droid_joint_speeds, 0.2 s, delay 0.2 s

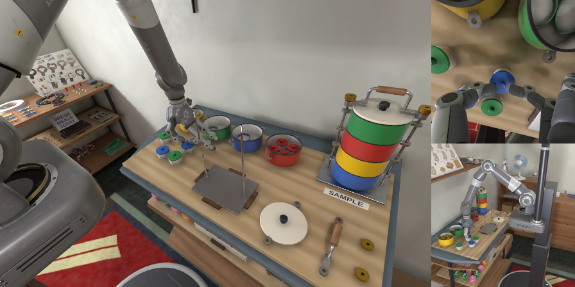R joints -9 47 8 109 -21 29 91, 548 134 70, -1 0 -100, 31 -95 0, 21, tips 0 -23 158, 30 123 159, 0 21 160, -30 125 157. Torso joints 865. Base. Camera 115 -411 582, 58 52 -62, 60 -79 -11

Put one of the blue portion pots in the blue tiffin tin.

[0.00, 0.02, 0.00, -0.02, 0.00, 0.00, 0.00, 0.94, 0.000, 0.007, -0.001, 0.000, 0.000, 0.000, 0.000, -0.014, -0.001, 0.000, 0.000, 0.000, 0.000, 0.000, 0.000, 0.00]
